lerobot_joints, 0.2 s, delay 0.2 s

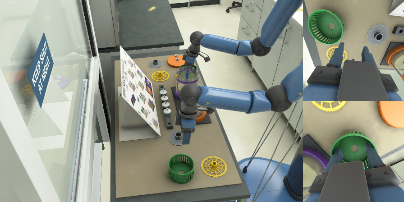R joints 27 10 86 1 -85 -2, 496 -421 44, 18 -8 -98, -42 -91 0, 64. L joints -6 30 73 2 -100 1, 619 153 133, 5 -4 -100, -9 -99 3, 50. Torso joints 832. Base. Camera 796 976 1026, -5 -77 -64, -99 10 -5
{"right_j1.pos": 26.5, "right_j2.pos": 10.0, "right_j3.pos": 86.2, "right_j4.pos": 0.5, "right_j5.pos": -84.8, "right_j6.pos": -1.8, "right_grip.pos": 68, "left_j1.pos": -5.9, "left_j2.pos": 29.9, "left_j3.pos": 73.2, "left_j4.pos": 1.8, "left_j5.pos": -100.0, "left_j6.pos": 0.8, "left_grip.pos": 53, "t1.pos": 831.8, "forward.pos": 0.0, "left.pos": 0.0, "turn_left.pos": 0.0}

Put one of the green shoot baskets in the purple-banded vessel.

{"right_j1.pos": 26.5, "right_j2.pos": 10.1, "right_j3.pos": 90.1, "right_j4.pos": 0.5, "right_j5.pos": -88.8, "right_j6.pos": -1.8, "right_grip.pos": 71, "left_j1.pos": -5.9, "left_j2.pos": 29.9, "left_j3.pos": 73.3, "left_j4.pos": 1.8, "left_j5.pos": -100.0, "left_j6.pos": 0.8, "left_grip.pos": 53, "t1.pos": 831.9, "forward.pos": 0.1, "left.pos": 0.0, "turn_left.pos": 0.0}
